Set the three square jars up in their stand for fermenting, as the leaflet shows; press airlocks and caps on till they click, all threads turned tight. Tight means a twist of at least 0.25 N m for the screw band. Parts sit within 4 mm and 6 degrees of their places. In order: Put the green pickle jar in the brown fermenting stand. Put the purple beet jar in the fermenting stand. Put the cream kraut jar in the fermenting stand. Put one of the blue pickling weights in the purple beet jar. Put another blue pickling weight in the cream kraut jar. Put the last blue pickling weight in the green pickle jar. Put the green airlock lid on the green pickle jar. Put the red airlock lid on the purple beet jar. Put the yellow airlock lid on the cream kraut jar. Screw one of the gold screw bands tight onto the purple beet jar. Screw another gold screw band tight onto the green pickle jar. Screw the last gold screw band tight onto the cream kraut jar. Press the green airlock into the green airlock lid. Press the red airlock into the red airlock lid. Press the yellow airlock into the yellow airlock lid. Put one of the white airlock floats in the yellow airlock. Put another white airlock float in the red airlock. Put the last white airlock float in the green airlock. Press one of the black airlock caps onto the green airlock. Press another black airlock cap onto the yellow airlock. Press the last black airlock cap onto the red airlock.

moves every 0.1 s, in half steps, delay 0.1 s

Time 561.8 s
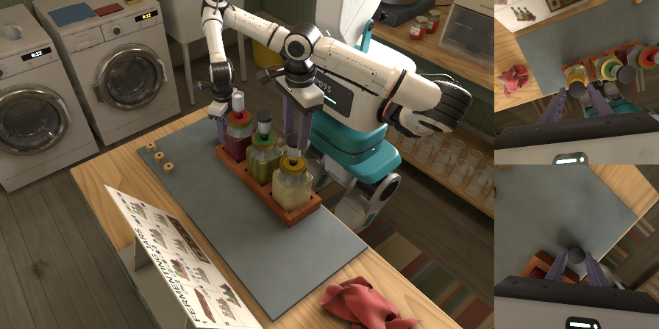C546 R473728504500600500540500592042e467646577 L523664428500600500456500590055e589620399

R501382503 L543444441e547488500
R502374501 L560464413e567500486
R501370498 L568486401e572518473
R502370494 L571500400e567530467
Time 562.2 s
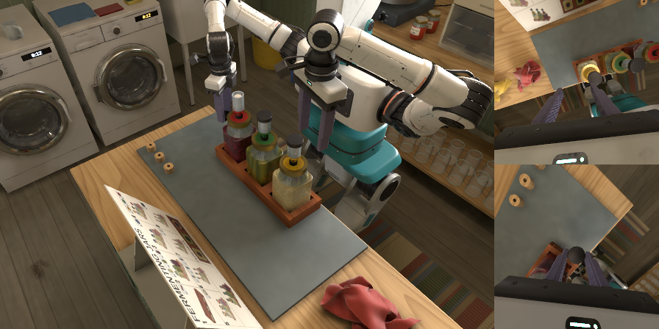C546 R473704504500600499540501592042e471640579 L533655414500600501456499590080e598618398

R506372489 L571506400e568526476
R513376475 L566506407e567514492
R521382459 L557504421e557504502
R531394439 L540504444e537502505
